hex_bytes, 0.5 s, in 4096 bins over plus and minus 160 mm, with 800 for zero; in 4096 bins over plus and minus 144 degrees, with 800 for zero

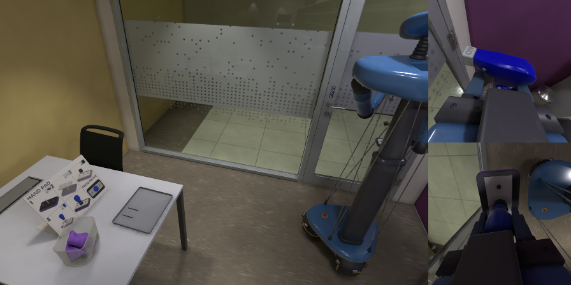R 1377 1076 1661, 5 97 24, -11 25 -96, 46. L 1497 785 1751, 88 41 -26, -28 0 -96, 50. Base. Camera 1281, 0 56 83, 100 0 0

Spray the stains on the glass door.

8008008008008008009E679079E6C98308007F0887800800800
